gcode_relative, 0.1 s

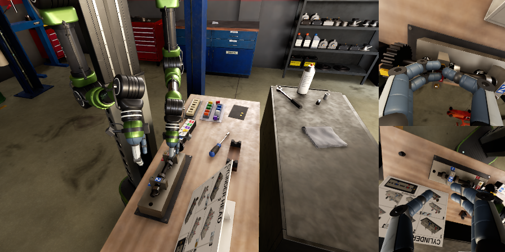R 447 -221 1110, 0 0 -100, -82 57 0, 35, tips 0 -27 146, 12 25 147, -12 25 147. L 375 -31 919, 0 0 -100, 64 -77 0, 1, tips 0 9 129, 12 -10 132, -12 -7 131. Base. Camera 907 -402 1599, -59 52 -62, 68 73 -2

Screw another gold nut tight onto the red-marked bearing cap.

T1 G91 G1 X0.0 Y0.0 Z0.0 A0.0 B0.0 C0.0 S34.8
T2 G91 G1 X0.1 Y1.5 Z-0.6 A0.8 B0.5 C-6.5 S0.0
T2 M100 (thumb) 0.0 -7.6 -4.9
T2 M100 (index) 0.0 6.1 -3.7
T2 M100 (middle) 0.0 5.5 -4.0
